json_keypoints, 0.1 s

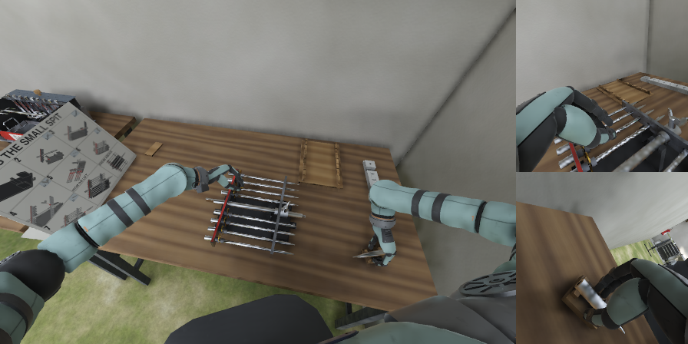R 222 -442 25, 0 9 -100, -99 10 0, 28, tips 13 19 104, 18 59 105, 3 60 106. L 477 -69 169, -28 -60 -75, -80 58 -16, 3, tips 13 -31 105, 18 -47 105, 3 -47 105. Base. Camera 87 -22 680, 64 -17 -75, -25 -97 1
{"right": {"points": [221.7, -453.0, 144.6, 245.9, -444.8, 24.9, 198.6, -439.9, 25.1], "thumb": [12.6, 19.4, 104.4], "index": [17.6, 59.4, 105.5], "middle": [3.4, 59.7, 105.7]}, "left": {"points": [511.4, 2.8, 259.2, 468.1, -62.1, 167.3, 486.5, -75.6, 171.0], "thumb": [12.8, -31.5, 104.6], "index": [18.1, -47.0, 105.2], "middle": [3.4, -47.4, 105.0]}, "base": [0.0, 0.0, 0.000]}

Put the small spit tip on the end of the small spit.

{"right": {"points": [221.7, -453.2, 144.5, 242.7, -444.6, 24.9, 202.0, -440.4, 25.1], "thumb": [12.6, 23.9, 104.4], "index": [17.6, 54.9, 105.5], "middle": [3.3, 54.7, 105.7]}, "left": {"points": [511.5, 2.7, 259.2, 468.1, -62.2, 167.2, 486.7, -75.8, 171.0], "thumb": [13.0, -31.5, 103.9], "index": [17.5, -48.0, 105.3], "middle": [3.4, -47.4, 105.9]}}
